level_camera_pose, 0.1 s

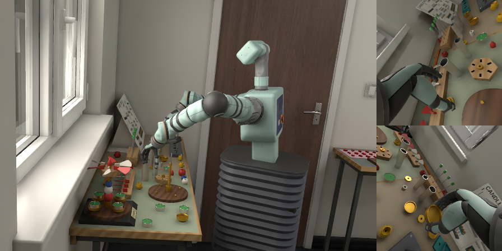R -47 527 2061, 0 100 0, -92 0 -38, 39, tips 13 11 105, 20 63 105, 5 63 105. L -114 576 1626, 0 100 0, 71 0 -70, 61, tips 12 -2 105, 20 -75 105, 5 -76 105. Base. Camera 689, 2 23 97, 100 -9 0
R488632765500600500408500462039t500500500i500500500m500500500 L472644657500600500571500430061t500500500i500500500m500500500 B500500500

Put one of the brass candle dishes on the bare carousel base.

R488632765500600500408500462025t500510499i500497500m500494498 Lt500499500 B500500501
